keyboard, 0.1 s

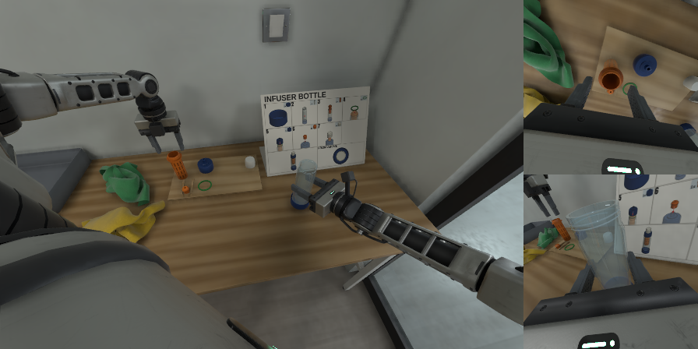R 127 454 391, -63 22 74, 76 0 65, 56. L -310 406 506, 0 100 0, 98 0 21, 64. Base. Head 30 47. Camera 1357, 0 73 69, 100 0 0

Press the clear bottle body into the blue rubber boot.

R> x10
